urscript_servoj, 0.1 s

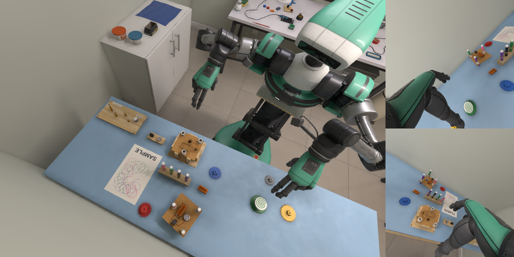R joints 95 68 -49 113 -102 98 -141, 482 -282 1154, 0 0 -100, 100 0 0, 96, tips 15 -12 123, 23 106 124, 6 106 125, -10 40 67, -21 39 60. L joints 100 33 -61 91 61 -98 49, 584 115 1137, 0 0 -100, -100 0 0, 96, tips 15 12 123, 23 -106 124, 6 -106 125, -10 -40 66, -21 -39 60. Torso joints 227. Base. Camera 906 -79 1721, -42 -24 -87, -59 80 7
servoj([1.6594, 1.1795, -0.8615, 1.9734, -1.7840, 1.7089, -2.4543]) # right
rq_move(0) # right
set_thumb([0.015, -0.012, 0.123]) # right
set_index([0.023, 0.106, 0.124]) # right
set_middle([0.006, 0.106, 0.125]) # right
set_ring([-0.010, 0.040, 0.067]) # right
set_little([-0.021, 0.039, 0.060]) # right
servoj([1.7467, 0.5720, -1.0588, 1.5906, 1.0625, -1.7091, 0.8494]) # left
rq_move(0) # left
set_thumb([0.015, 0.012, 0.123]) # left
set_index([0.023, -0.106, 0.124]) # left
set_middle([0.006, -0.106, 0.125]) # left
set_ring([-0.010, -0.040, 0.066]) # left
set_little([-0.021, -0.039, 0.060]) # left
set_torso([0.227])
set_base([0.000, 0.000, 0.0000])

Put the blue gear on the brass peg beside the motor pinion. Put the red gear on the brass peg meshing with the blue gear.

servoj([1.6519, 1.1896, -0.8606, 1.9669, -1.7806, 1.6977, -2.4656]) # right
set_ring([-0.010, 0.040, 0.066]) # right
servoj([1.7502, 0.5571, -1.0650, 1.5778, 1.0571, -1.7097, 0.8505]) # left
set_base([0.003, -0.015, 0.0239])
